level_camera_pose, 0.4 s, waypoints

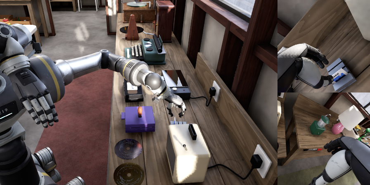R -244 360 461, 0 100 0, 75 0 -66, 81, tips 13 -10 103, 18 89 104, 3 90 105, -11 90 102, -24 88 86. L 177 655 821, 9 100 0, -99 9 5, 25, tips 13 -21 104, 20 -59 105, 5 -58 105, -8 -34 55, -18 -33 50. Camera 1601, 0 55 84, 100 -1 0
R439590365500600500575500434081t500500500i500500500m500500500r500500500l500500500 L544664455509600500401509505025t500500500i500500500m500500500r500500500l500500500

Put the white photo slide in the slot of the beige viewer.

L544674455509600500401509506025m500500501l500500499
